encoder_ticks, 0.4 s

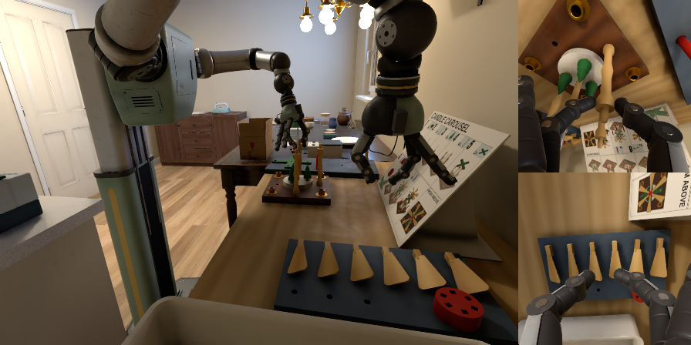R joints 119 49 -131 77 -70 29 128, 595 -410 203, 3 15 -99, 98 -20 0, 21, tips 0 -20 145, 23 100 132, 0 19 147, -23 99 132. L joints 98 44 -102 120 -59 -5 19, 501 85 159, 20 -34 -92, 83 56 -3, 20, tips 0 20 145, 23 -86 142, 0 -18 147, -23 -84 142. Torso joints 744. Base. Camera 389 -868 371, -4 95 -32, 100 3 -5
3397,2606,560,2927,1247,2374,3504,21,0,-20,145,23,100,132,0,19,147,-23,99,132,3160,2548,885,3414,1379,1988,2269,20,0,20,145,23,-86,142,0,-18,147,-23,-84,142,744,0,0,2048

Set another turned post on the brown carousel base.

3397,2607,560,2927,1247,2374,3504,21,0,-21,145,23,103,129,0,18,147,-23,103,129,3175,2551,896,3420,1364,2005,2280,34,0,28,145,23,-95,135,0,-25,147,-23,-93,137,744,0,0,2048
